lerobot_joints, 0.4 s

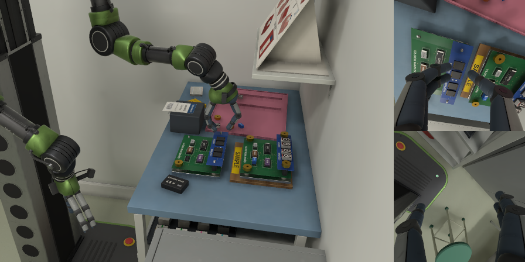R joints 1 -37 91 19 -71 31, 146 -205 723, 26 -13 -96, 70 -65 28, 126, tips 0 -75 146, 12 74 147, -12 74 147. L joints -21 3 92 -22 -60 -145, 527 91 904, 1 1 -100, 99 16 1, 30, tips 0 24 145, 12 -23 146, -12 -23 146. Torso joints 767. Base. Camera 601 -958 1503, -13 85 -51, 99 16 2
{"right_j1.pos": 0.8, "right_j2.pos": -37.2, "right_j3.pos": 91.3, "right_j4.pos": 19.5, "right_j5.pos": -71.1, "right_j6.pos": 30.7, "right_grip.pos": 100, "right_thumb_x.pos": 0.0, "right_thumb_y.pos": -74.9, "right_thumb_z.pos": 145.6, "right_index_x.pos": 11.5, "right_index_y.pos": 73.7, "right_index_z.pos": 146.7, "right_middle_x.pos": -11.5, "right_middle_y.pos": 73.7, "right_middle_z.pos": 146.7, "left_j1.pos": -20.7, "left_j2.pos": 3.0, "left_j3.pos": 91.8, "left_j4.pos": -22.0, "left_j5.pos": -60.3, "left_j6.pos": -145.2, "left_grip.pos": 24, "left_thumb_x.pos": 0.0, "left_thumb_y.pos": 24.0, "left_thumb_z.pos": 145.4, "left_index_x.pos": 11.5, "left_index_y.pos": -22.8, "left_index_z.pos": 146.2, "left_middle_x.pos": -11.5, "left_middle_y.pos": -23.1, "left_middle_z.pos": 146.2, "t1.pos": 766.9, "forward.pos": 0.0, "left.pos": 0.0, "turn_left.pos": 0.0}

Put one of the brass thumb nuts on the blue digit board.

{"right_j1.pos": 0.8, "right_j2.pos": -37.2, "right_j3.pos": 91.3, "right_j4.pos": 19.5, "right_j5.pos": -71.1, "right_j6.pos": 30.7, "right_grip.pos": 100, "right_thumb_x.pos": 0.0, "right_thumb_y.pos": -74.8, "right_thumb_z.pos": 145.6, "right_index_x.pos": 11.5, "right_index_y.pos": 73.6, "right_index_z.pos": 146.7, "right_middle_x.pos": -11.5, "right_middle_y.pos": 73.6, "right_middle_z.pos": 146.7, "left_j1.pos": -9.8, "left_j2.pos": 7.4, "left_j3.pos": 84.0, "left_j4.pos": -37.3, "left_j5.pos": -76.7, "left_j6.pos": -108.3, "left_grip.pos": 24, "left_thumb_x.pos": 0.0, "left_thumb_y.pos": 24.3, "left_thumb_z.pos": 145.4, "left_index_x.pos": 11.5, "left_index_y.pos": -23.2, "left_index_z.pos": 146.3, "left_middle_x.pos": -11.5, "left_middle_y.pos": -23.5, "left_middle_z.pos": 146.2, "t1.pos": 766.9, "forward.pos": 0.0, "left.pos": 0.0, "turn_left.pos": 0.0}
